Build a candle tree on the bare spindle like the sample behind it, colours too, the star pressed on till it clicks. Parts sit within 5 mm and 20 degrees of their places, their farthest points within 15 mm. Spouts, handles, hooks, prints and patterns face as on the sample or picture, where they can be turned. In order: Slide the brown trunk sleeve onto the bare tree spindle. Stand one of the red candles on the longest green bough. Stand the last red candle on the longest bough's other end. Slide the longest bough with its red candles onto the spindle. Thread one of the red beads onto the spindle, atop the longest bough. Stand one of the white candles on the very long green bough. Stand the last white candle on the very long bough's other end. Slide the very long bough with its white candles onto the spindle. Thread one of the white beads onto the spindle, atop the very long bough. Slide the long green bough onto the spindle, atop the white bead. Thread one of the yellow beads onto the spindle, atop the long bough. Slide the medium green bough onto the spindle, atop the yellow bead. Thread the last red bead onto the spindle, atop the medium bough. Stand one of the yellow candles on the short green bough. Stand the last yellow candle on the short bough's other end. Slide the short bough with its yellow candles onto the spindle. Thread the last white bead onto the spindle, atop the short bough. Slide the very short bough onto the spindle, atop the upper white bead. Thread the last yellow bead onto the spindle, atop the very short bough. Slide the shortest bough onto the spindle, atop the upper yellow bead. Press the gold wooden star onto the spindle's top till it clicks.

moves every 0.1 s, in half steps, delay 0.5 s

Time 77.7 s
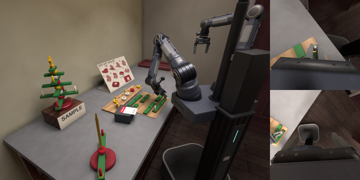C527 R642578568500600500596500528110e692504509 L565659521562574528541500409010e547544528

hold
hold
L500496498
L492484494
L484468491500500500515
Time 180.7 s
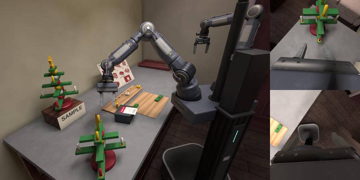C527 R642578568500600500596500528110e692503509 L462617423501580440400500498053e520524485

L517522603496512500500
L517524603496512500500
L515524606498512500500
L515524604498512500500
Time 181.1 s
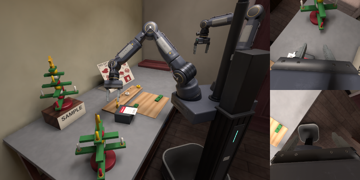C527 R642578568500600500596500528110e692503509 L465622445496579439400500507053e526526497

L517524605498514500500
L517524603498514500500
L517524605498512500500e530534549
L515524604498512502500e528538547
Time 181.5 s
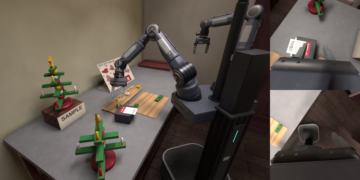C527 R642578568500600500596500528110e692504509 L469628467490577437401500516053e532530508

L516524608498512500500e525540543
L515524606498512500500e523542539
L517524605498512500500
L517524603498514502500
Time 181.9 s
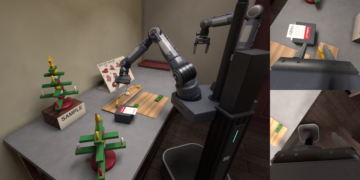C527 R642578568500600500596500528110e692503509 L472633490484576437403500525053e538535518

L515526604500514502500
L513532598500512502500
L513536584498510500500
L508540554
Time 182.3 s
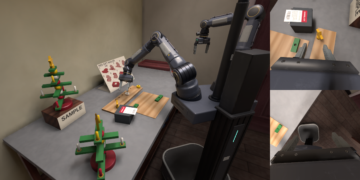C527 R642578568500600500596500528110e692503509 L475638512478574437406500533053e543544527

L505538522
L500524504
hold
hold
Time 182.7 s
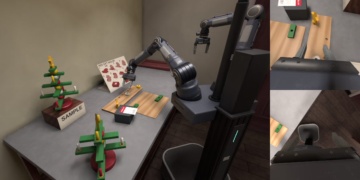C527 R642578568500600500596500528110e692503509 L479644533472573438409500542053e546556533

hold
hold
hold
L500498496
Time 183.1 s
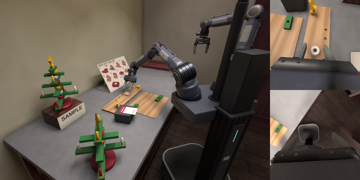C527 R642578568500600500596500528110e692503509 L480651538471573438410500543053e545561534

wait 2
L500498498
hold
L500502498
L500516500
L500534500
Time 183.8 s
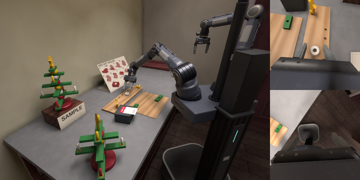C527 R642578568500600500596500528110e692503509 L479651538471573438410500543053e545561534

L500542500
L500542500
L500536498
L502530498
L502518498
hold
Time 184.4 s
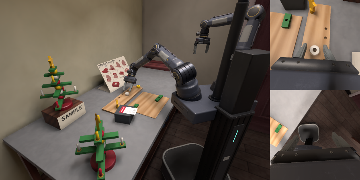C527 R642578568500600500596500528110e692503509 L479655538471573438410500543053e544566535

hold
L500498500500502500460
L500498500500502500460
L500498498500500500460
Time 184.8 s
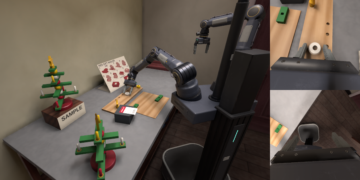C527 R642578568500600500596500528110e692503509 L479663538471573438410501543053e543571535

hold
L502498498500500500461
hold
hold
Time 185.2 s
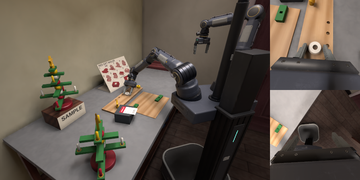C527 R642578568500600500596500528110e692503509 L479663539470573438410500544052e543571535

L500498498
hold
hold
hold
